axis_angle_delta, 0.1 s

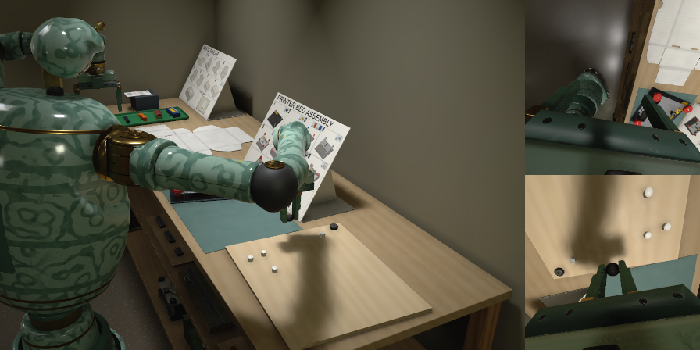R 405 -444 91, 0 0 -100, -83 56 0, 23. L 463 286 239, 0 0 -100, 78 -62 0, 110. Base. Camera -611 -983 720, 78 48 -41, 52 -85 1

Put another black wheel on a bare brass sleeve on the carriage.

right position: 1.6 5.5 0.0; rotation: 0.57 0.04 0.82 0.4; gripper: 0.0
left position: 0.0 0.0 0.0
